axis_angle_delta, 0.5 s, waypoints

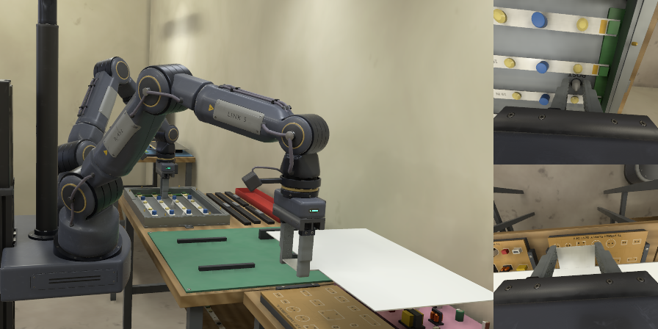R 357 -661 148, 0 0 -100, 0 100 0, 59. L 389 501 17, 0 0 -100, 1 100 0, 22. Base. Camera -70 -1522 465, 35 92 -15, 94 -35 6

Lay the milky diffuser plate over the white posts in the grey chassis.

right position: 0.0 0.0 0.1; rotation: -0.01 -1.00 0.00 0.5; gripper: 5.0
left position: 0.0 0.3 1.6; gripper: 1.9
base: 0.0 0.0 0.0
